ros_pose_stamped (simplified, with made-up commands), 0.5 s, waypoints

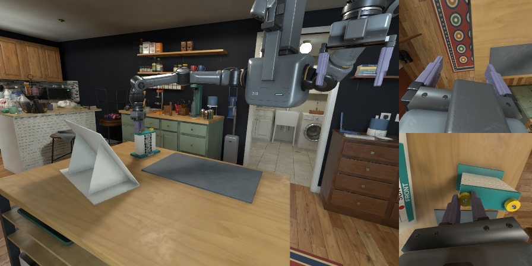R 533 -602 172, 0 0 -100, -87 -49 0, 26. L 542 374 470, 0 0 -100, 0 -100 0, 94. Base. Camera 1086 425 432, -72 -66 -23, -68 73 5
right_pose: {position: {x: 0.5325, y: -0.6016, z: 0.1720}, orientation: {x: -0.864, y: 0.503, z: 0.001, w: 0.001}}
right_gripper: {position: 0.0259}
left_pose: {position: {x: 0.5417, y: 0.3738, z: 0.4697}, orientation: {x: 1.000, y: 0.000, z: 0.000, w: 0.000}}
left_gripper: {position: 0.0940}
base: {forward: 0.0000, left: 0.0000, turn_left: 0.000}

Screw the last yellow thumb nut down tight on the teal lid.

right_pose: {position: {x: 0.5323, y: -0.6025, z: 0.1719}, orientation: {x: -0.500, y: 0.866, z: 0.000, w: 0.001}}
right_gripper: {position: 0.0168}
left_pose: {position: {x: 0.5417, y: 0.3738, z: 0.4702}, orientation: {x: 1.000, y: 0.000, z: 0.000, w: 0.000}}
